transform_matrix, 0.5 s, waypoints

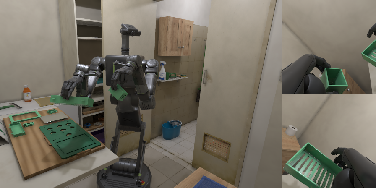R 593 -98 1150, 45 6 -89, 88 14 46, 84, tips 16 5 125, 22 118 117, 3 89 125, -13 88 121, -28 89 109. L 554 124 1211, 45 -6 -89, -88 14 -45, 42, tips 15 -17 124, 24 -73 125, 6 -75 125, -10 -43 56, -22 -41 51. Base. Camera 1389 414 1426, -95 -19 -26, -20 98 3
right matrix: -0.147 0.878 0.455 0.593 0.989 0.136 0.059 -0.098 -0.010 0.458 -0.889 1.150; gripper: 0.084; thumb: 0.016 0.005 0.125; index: 0.022 0.118 0.117; middle: 0.003 0.089 0.125; ring: -0.013 0.088 0.121; little: -0.028 0.089 0.109
left matrix: -0.157 -0.879 0.450 0.554 -0.988 0.144 -0.064 0.124 -0.009 -0.454 -0.891 1.211; gripper: 0.042; thumb: 0.015 -0.017 0.124; index: 0.024 -0.073 0.125; middle: 0.006 -0.075 0.125; ring: -0.010 -0.043 0.056; little: -0.022 -0.041 0.051
base: 0.000 0.000 0.000

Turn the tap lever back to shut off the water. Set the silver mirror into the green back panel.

right matrix: -0.147 0.878 0.456 0.593 0.989 0.135 0.059 -0.098 -0.010 0.460 -0.888 1.151; gripper: 0.069; thumb: 0.013 0.027 0.123; middle: 0.004 0.078 0.124; ring: -0.012 0.080 0.121
left matrix: -0.157 -0.879 0.451 0.553 -0.988 0.144 -0.063 0.124 -0.010 -0.455 -0.890 1.212; gripper: 0.027; thumb: 0.019 -0.055 0.112; index: 0.022 -0.056 0.121; middle: 0.006 -0.057 0.119
base: 0.030 -0.017 -0.292
